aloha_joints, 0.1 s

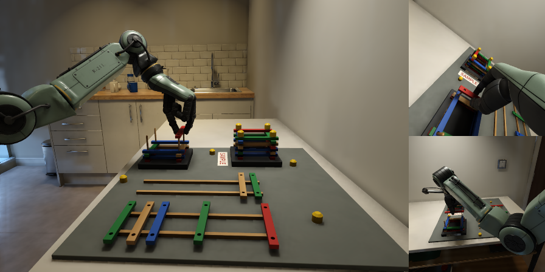R joints -47 23 98 -30 -97 44, 552 367 108, 0 -1 -100, 99 -14 0, 1, tips 20 43 148, 22 70 150, 8 54 76, -14 51 68. Torso joints 690. Base. Camera 605 -366 284, 2 96 -26, 100 -3 -2
[-0.812, 0.400, 1.711, -0.523, -1.687, 0.768, 0.01, 0.020, 0.043, 0.148, 0.022, 0.070, 0.150, 0.008, 0.054, 0.076, -0.014, 0.051, 0.068, 0.690, 0.000, 0.000, 0.000]

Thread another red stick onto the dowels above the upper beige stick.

[-0.812, 0.396, 1.704, -0.522, -1.677, 0.774, 0.00, 0.022, 0.055, 0.145, 0.023, 0.058, 0.146, 0.008, 0.053, 0.076, -0.013, 0.050, 0.068, 0.690, 0.000, 0.000, 0.000]
